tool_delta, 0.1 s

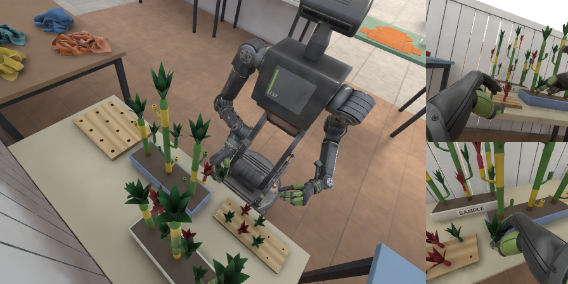R 133 784 411, 15 77 -62, -97 -2 -25, 5, tips 15 36 125, 23 54 125, 7 57 126, -10 42 56, -22 42 51. L 405 797 370, -94 35 4, 24 56 79, 28, tips 14 -25 125, 24 -68 125, 6 -69 125, -10 -41 66, -21 -40 59. Base. Camera 872, 10 79 61, 99 -13 0

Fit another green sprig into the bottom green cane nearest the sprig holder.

R499544457491498507495t499513496i499496498m499493497r500501500l501499501 L500500500500500500501t500500500i500500500m500499500r500500500l500500500 B500500500
